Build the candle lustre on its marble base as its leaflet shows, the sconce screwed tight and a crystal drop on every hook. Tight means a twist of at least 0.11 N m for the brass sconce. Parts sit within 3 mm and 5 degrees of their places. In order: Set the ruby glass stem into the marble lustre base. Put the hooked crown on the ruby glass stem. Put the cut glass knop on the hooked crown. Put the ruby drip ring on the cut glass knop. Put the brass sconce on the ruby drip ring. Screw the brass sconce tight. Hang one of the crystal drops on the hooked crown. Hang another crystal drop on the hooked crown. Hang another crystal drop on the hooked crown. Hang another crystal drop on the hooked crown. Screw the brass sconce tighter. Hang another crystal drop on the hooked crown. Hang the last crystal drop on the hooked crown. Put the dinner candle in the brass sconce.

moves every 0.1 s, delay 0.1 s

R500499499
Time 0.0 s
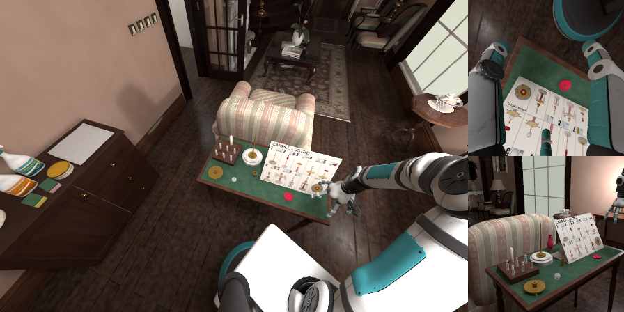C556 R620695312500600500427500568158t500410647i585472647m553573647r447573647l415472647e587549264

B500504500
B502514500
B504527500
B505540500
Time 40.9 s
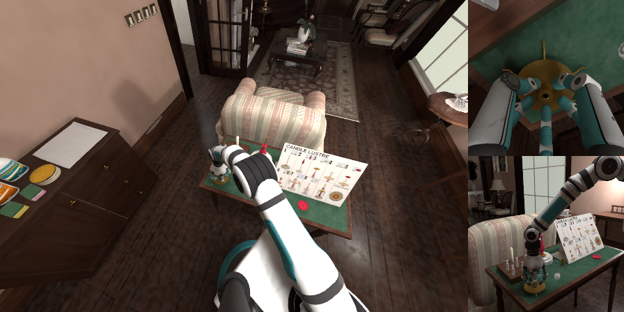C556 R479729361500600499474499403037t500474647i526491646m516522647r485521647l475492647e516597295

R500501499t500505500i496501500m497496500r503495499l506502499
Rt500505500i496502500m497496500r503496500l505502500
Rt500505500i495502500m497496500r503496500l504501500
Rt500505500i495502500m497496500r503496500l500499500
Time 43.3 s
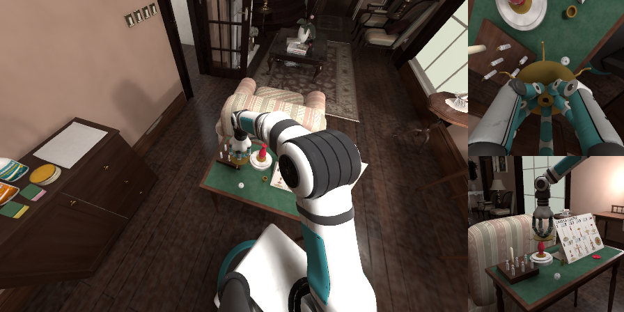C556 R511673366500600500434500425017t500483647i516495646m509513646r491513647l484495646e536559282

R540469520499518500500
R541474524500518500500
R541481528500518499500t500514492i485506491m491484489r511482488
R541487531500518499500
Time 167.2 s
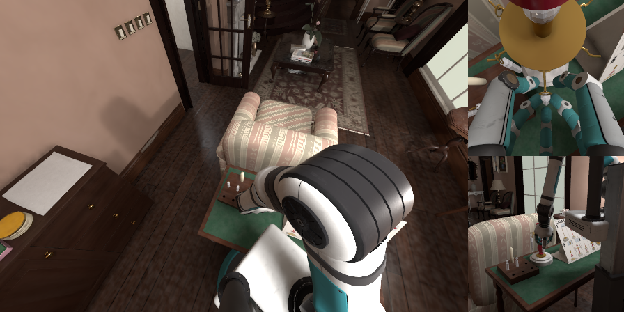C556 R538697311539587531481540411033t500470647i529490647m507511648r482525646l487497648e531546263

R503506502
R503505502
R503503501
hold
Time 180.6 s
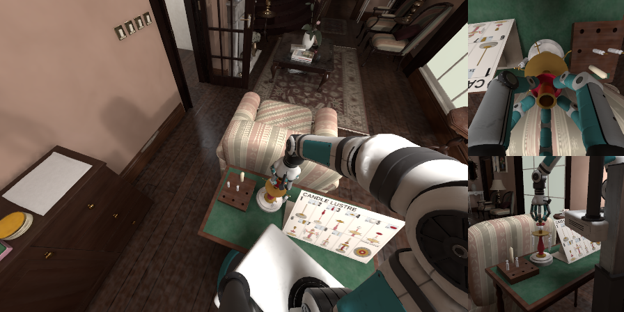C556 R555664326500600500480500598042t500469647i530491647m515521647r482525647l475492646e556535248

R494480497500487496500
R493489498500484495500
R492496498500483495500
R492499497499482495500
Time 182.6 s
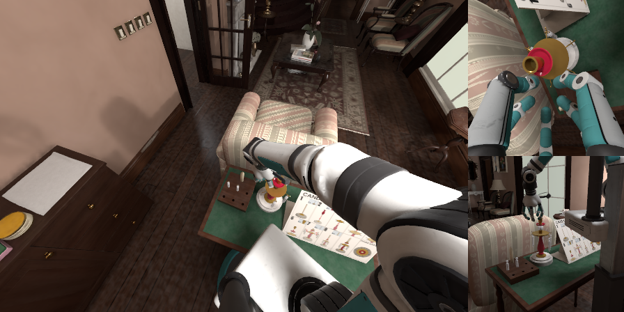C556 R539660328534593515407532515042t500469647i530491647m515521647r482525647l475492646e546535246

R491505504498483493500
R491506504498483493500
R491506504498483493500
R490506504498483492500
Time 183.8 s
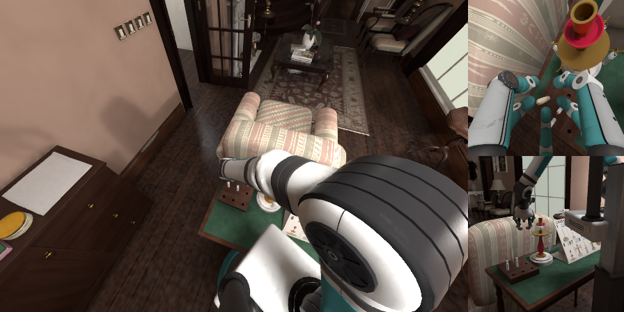C556 R525670336545581538439559447042t500469647i530491647m515521647r482525647l475492646e533541256

R484513505498484493500
R484514505498484493500
R484514505498483492500
R483515504498483492500
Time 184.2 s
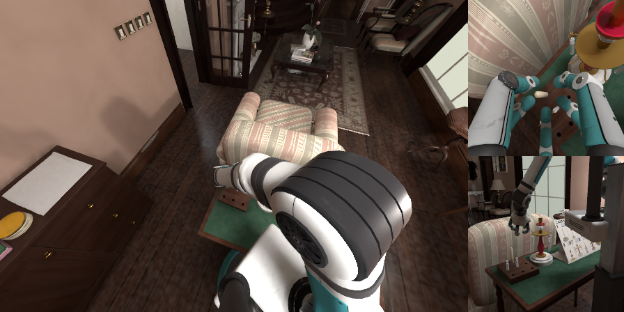C556 R518676338544577546462563432042t500469647i530491647m515521647r482525647l475492646e527546260

R482517504498483492500
R481518504498483493500
R480519504498483493500
R480521503499483493500
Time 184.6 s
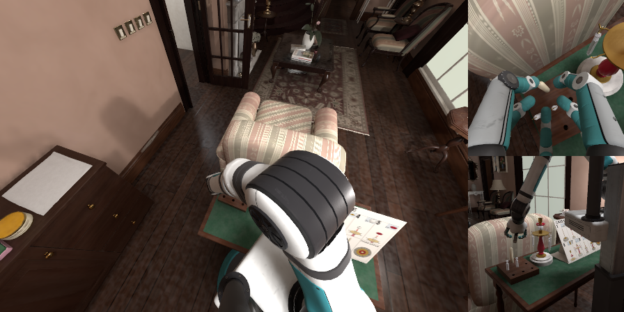C556 R510683341540573555489563423042t500469647i530491647m515521647r482525647l475492646e520551264

R479522502499483493500
R478523501498483493500
R478524501498484493500
R481521501499486494500
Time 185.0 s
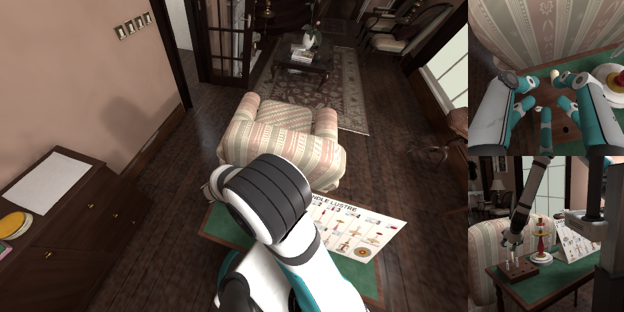C556 R500693342534571562516561422042t500469647i530491647m515521647r482525647l475492646e513559268

R485517499499489496500
R492509499500493498500
R498502499500497500500
R501500499
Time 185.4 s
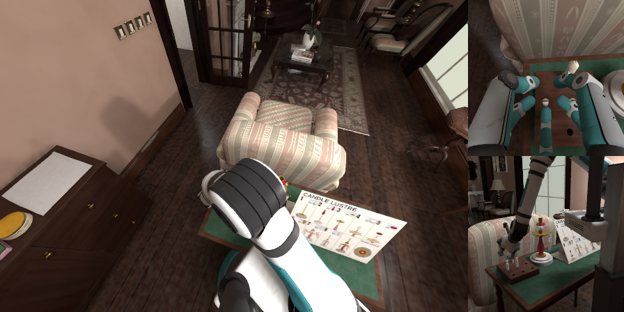C556 R493700343528569566533558426042t500469647i530491647m515521647r482525647l475492646e507565270

hold
hold
hold
R501499500
R502499501
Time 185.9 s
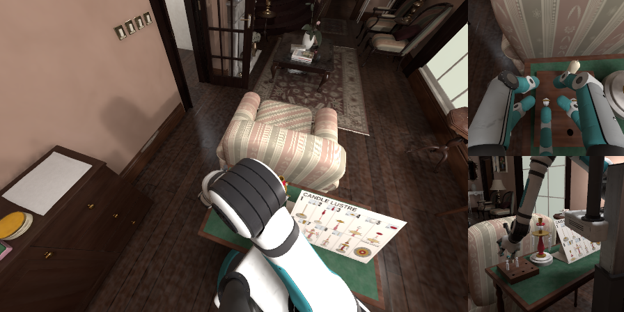C556 R493701343527570566533558426042t500469647i530491647m515521647r482525647l475492646e507565270

hold
hold
hold
R500508499
R500518499
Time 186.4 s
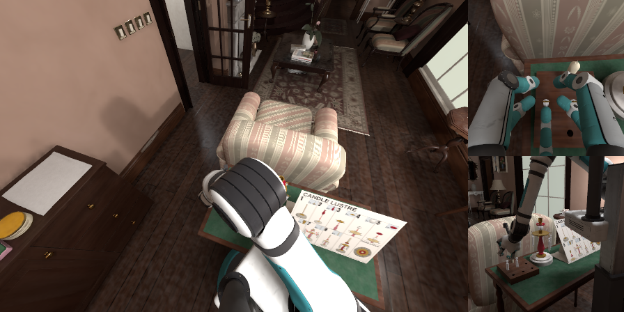C556 R493701343527570566533558426042t500469647i530491647m515521647r482525647l475492646e508565270

R501526499
R501530500
R501528499
R501524499
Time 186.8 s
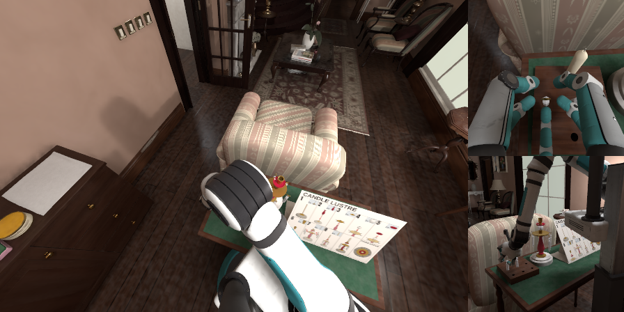C556 R493711343528570566533558425042t500469647i530491647m515521647r482525647l475492646e504573274

R501518499
R501513499
R501507499
hold
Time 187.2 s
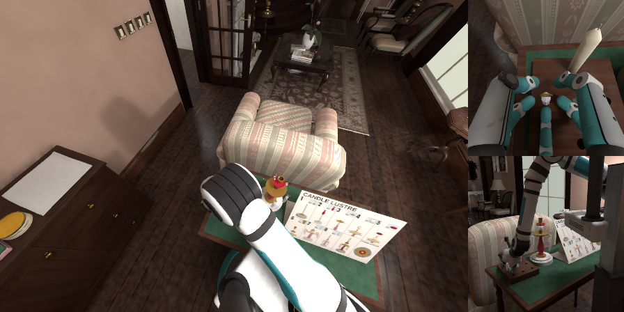C556 R494720343527570566533558426042t500469647i530491647m515521647r482525647l475492646e501580277

hold
Rm496495501l506502501
hold
Rm496495500l506502500
Rm496495500l506502500
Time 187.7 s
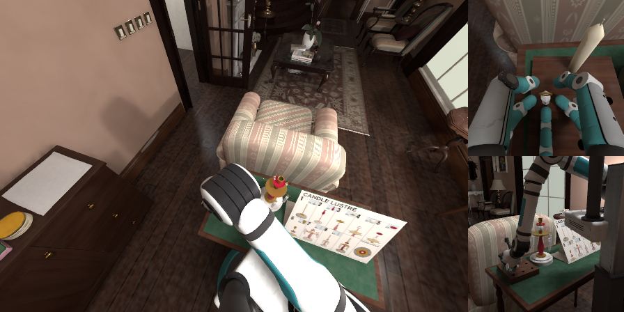C556 R493721343527570566533558426040t500469647i530491647m513518648r482525647l478493647e501581277

Rm496494500l506502500
Rm496494499l507502500
Rl505502499
hold
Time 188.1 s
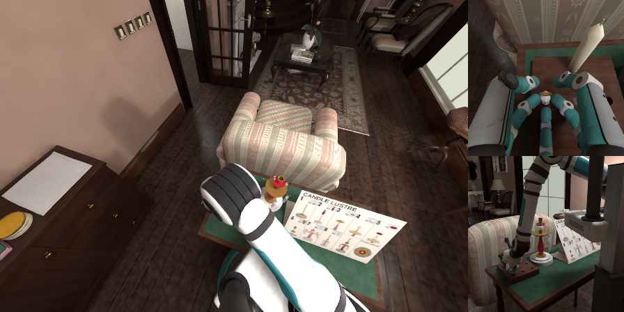C556 R494721343527570566533558426035t500469647i530491647m509512648r482525647l485495648e501581277

Rl503501499
Rm498497499l505502498
Rm497496498l506502497
Rm495495497l507502496
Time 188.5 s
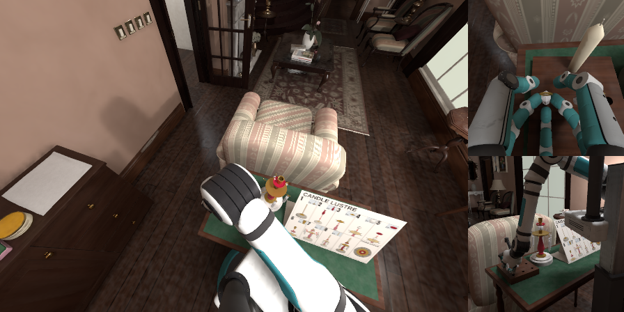C556 R494721343527570566533558426034t500469647i530491647m508511647r482525647l487496647e501581277

R501498500m494494496
R500492500m493494495l506503496
R500484499
R501474499
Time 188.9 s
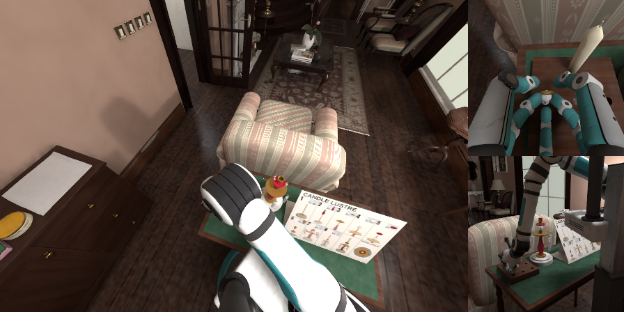C556 R493719343527570566533558426033t500469647i530491647m508510647r482525647l488495647e501580276

R502467500500502500500
R504466501499507500500
R505470502498511501500
R506475503498514501500
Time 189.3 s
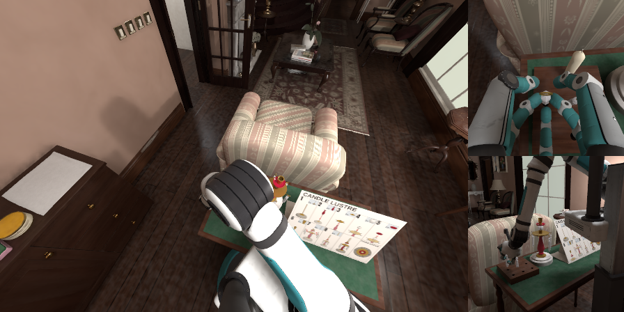C556 R494707343530570565529558424033t500469647i530491647m507509647r482525647l488495647e505570273

R507478503498515501500
R507482501497514502500
R506485501498512502500
R505491500499508500500
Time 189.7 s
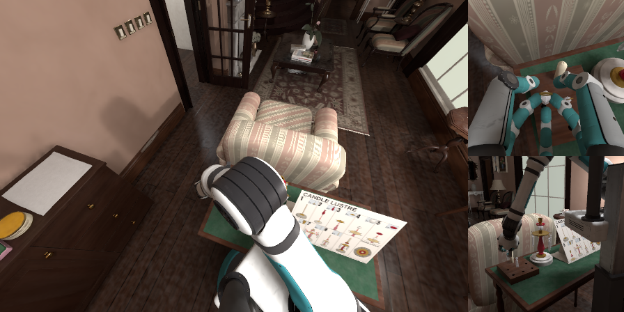C556 R497698344540573555511555418033t500469647i530491647m507509647r482525647l488495647e509565271

hold
hold
hold
R505492501499507501500
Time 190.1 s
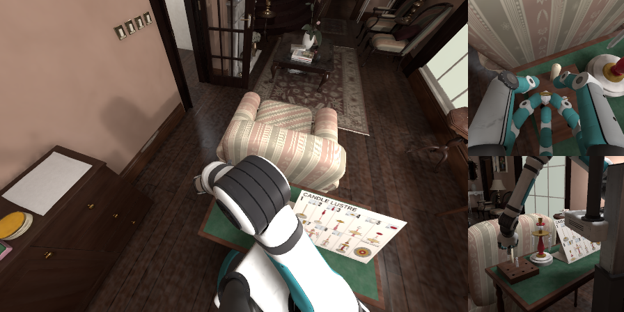C556 R498695344544574551505555416033t500469647i530491647m507509647r482525647l488495647e509564271

R509485501498514502500
R510483501498517503500
R512485501498518502500
R513488501498519502500
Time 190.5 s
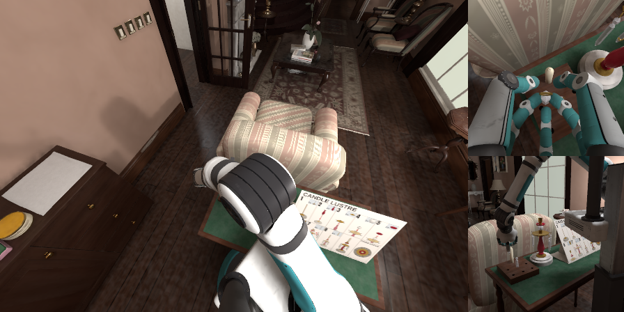C556 R501691344550576542490553416033t500469647i530491647m507509647r482525647l488495647e512563271

R513491500499519502500
R514493500499518503500
R515494499499518503500
R516496499499519502500
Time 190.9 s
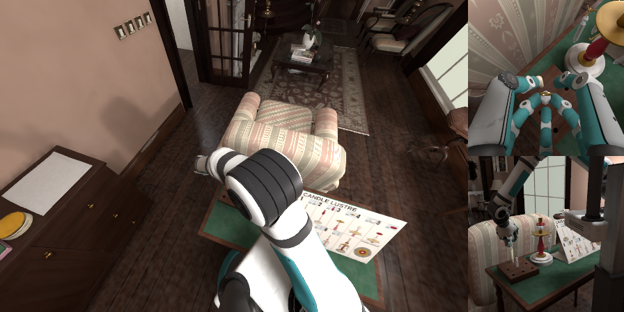C556 R506687344556579525465550421033t500469647i530491647m507509647r482525647l488495647e515563274

R517499498499519502500
R517502498499519503500
R518504497500518503500
R518505497500518502500
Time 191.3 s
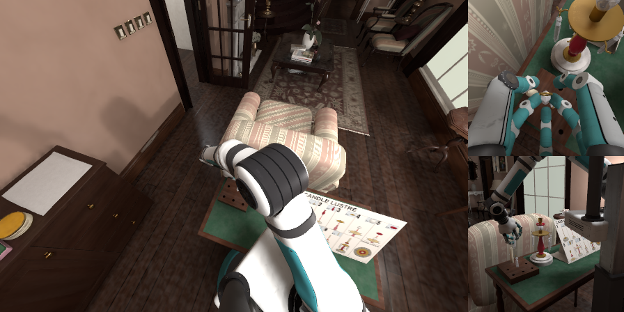C556 R513687343558581507442547434033t500469647i530491647m507509647r482525647l488495647e518564278

R518505497500519502500
R518506498500519503500
R518506498500518503500
R519506498501518502500
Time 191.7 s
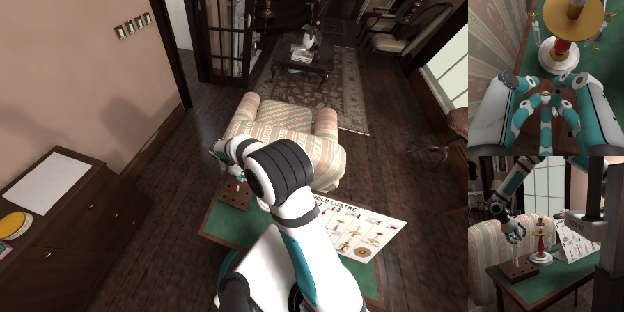C556 R521690342555583491424545453033t500469647i530491647m507509647r482525647l488495647e523566282

R518506499501519502500
R518506499501519502500
R518507499501518502500
R517507500501517502500
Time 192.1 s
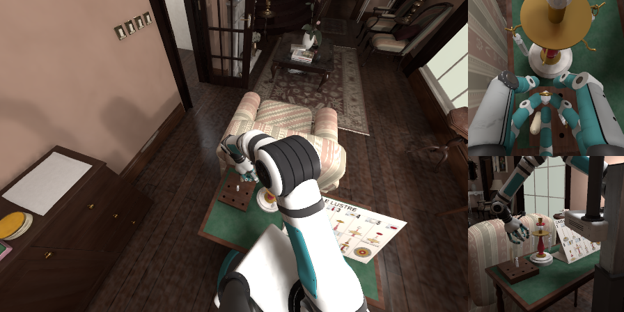C556 R528693341547585478413543477033t500469647i530491647m507509647r482525647l488495647e528569287

R515507501501515502500
R509504500501509501500
hold
hold
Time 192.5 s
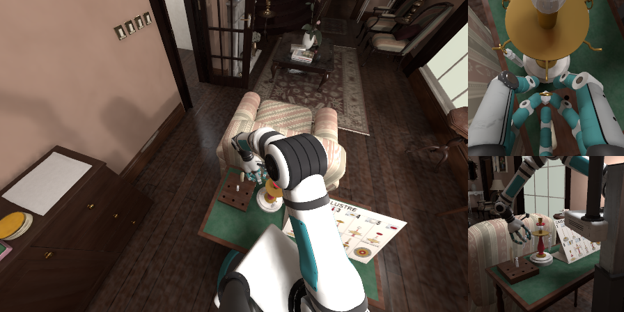C556 R534696342540587470409540496033t500469647i530491647m507509647r482525647l488495647e533571290

hold
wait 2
R499498498
hold
hold
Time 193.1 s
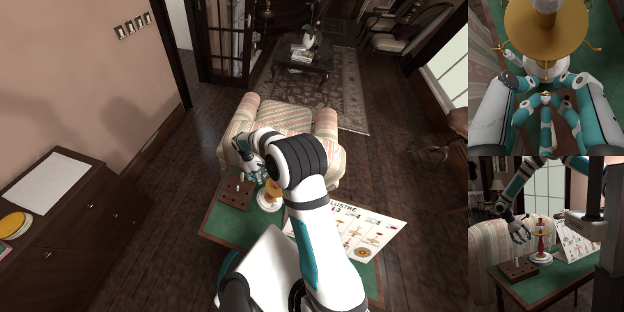C556 R534696341540587470409541496033t500469647i530491647m507509647r482525647l488495647e533571290

hold
R503500497500499500500
R505500495500497500500
R506500494
R506501495
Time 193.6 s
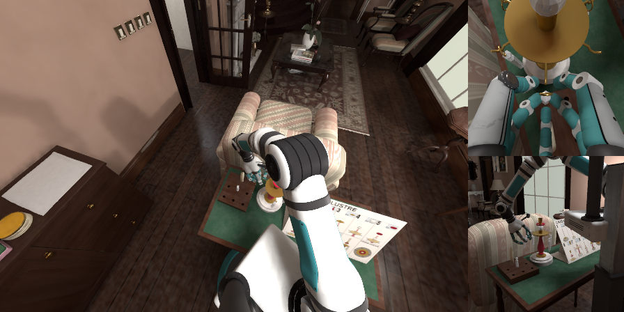C556 R535696341540587470409541494033t500469647i530491647m507509647r482525647l488495647e533570290

R506502495
R505502495
R503504496
R503506496
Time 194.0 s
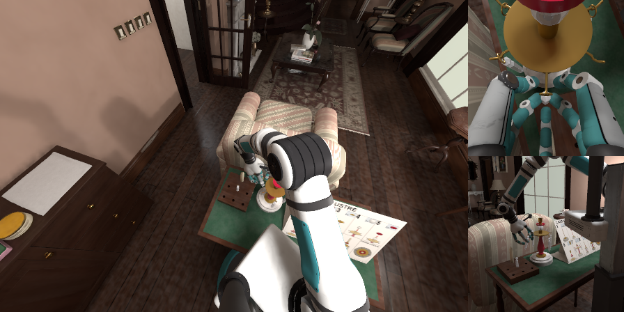C556 R537697339541587471409541494033t500469647i530491647m507509647r482525647l488495647e534569289

R502505497
R502502497
hold
hold
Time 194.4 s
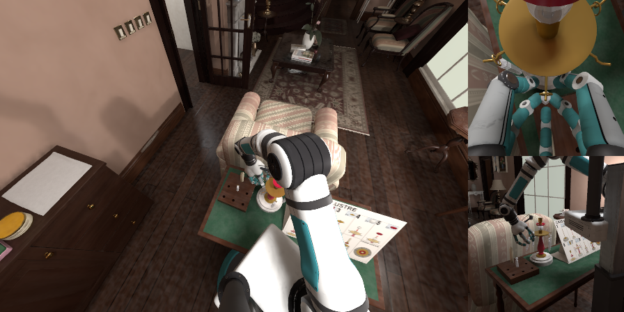C556 R538699338541586471409541494033t500469647i530491647m507509647r482525647l488495647e534570290

R500499499
hold
Rm504505500l494498500
hold
Rm504505500l494498500
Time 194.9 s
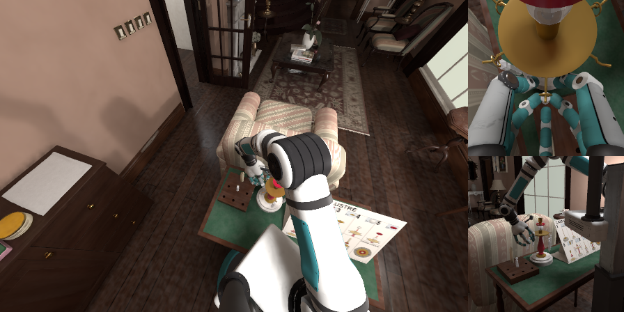C556 R538700338541587471409541494034t500469647i530491647m509511646r482525647l486494646e534570290

Rm504505500l493498500
Rm503505500l495499500
Rl497500500
hold
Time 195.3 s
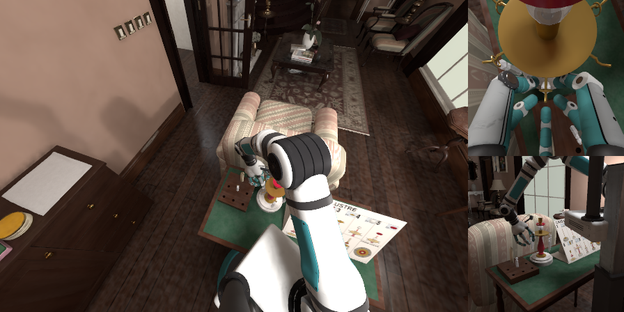C556 R538700338541587471409541494039t500469647i530491647m513517646r482525647l479492646e534570290

hold
hold
hold
hold
